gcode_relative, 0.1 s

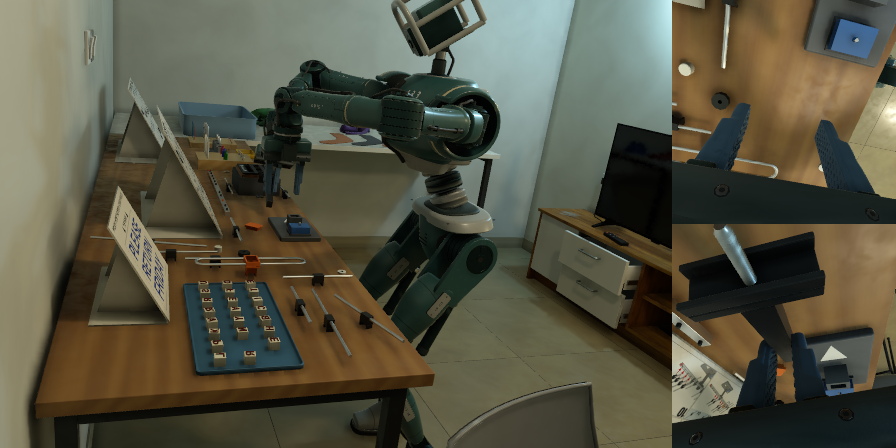R 431 -151 73, 15 44 -88, -99 10 -11, 15. L 468 152 153, 0 -1 -100, -100 0 0, 59. Base. Camera 797 1496 509, -32 -90 -30, -95 30 11

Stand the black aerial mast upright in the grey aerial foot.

T1 G91 G1 X-3.4 Y6.1 Z1.1 A-2.1 B-1.7 C3.2 S0.5
